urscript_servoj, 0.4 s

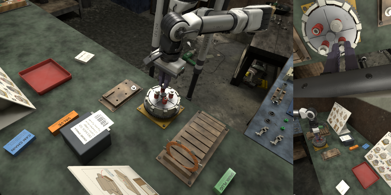R joints -67 111 78 110 66 93 -26, 675 55 119, 0 0 -100, -34 -94 0, 11. Torso joints 544. Base. Camera 1192 152 610, -64 -20 -74, -36 93 7
servoj([-1.1649, 1.9351, 1.3684, 1.9263, 1.1600, 1.6211, -0.4621])
rq_move(230)
set_torso([0.544])
set_base([0.000, 0.000, 0.0000])

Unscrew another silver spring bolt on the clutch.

servoj([-1.1661, 1.9428, 1.3715, 1.9254, 1.1547, 1.6164, -1.4234])
rq_move(255)
set_base([0.000, 0.000, -0.0001])
